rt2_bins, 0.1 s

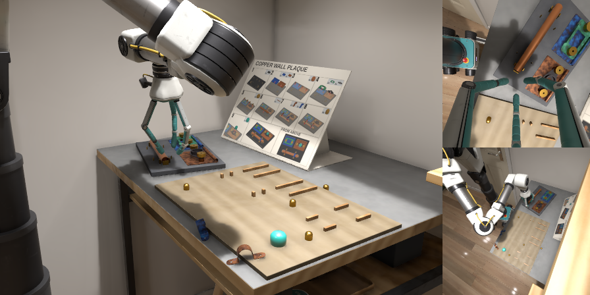R 424 -83 71, 13 10 -99, 91 -41 8, 39, tips 0 -26 199, 23 13 200, -22 13 199. Base. Camera -274 -927 406, 70 66 -29, 69 -73 -1

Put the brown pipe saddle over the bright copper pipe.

0 118 108 128 131 122 132 198 128 128 128 128 128 128 128 128 128 128 128 128
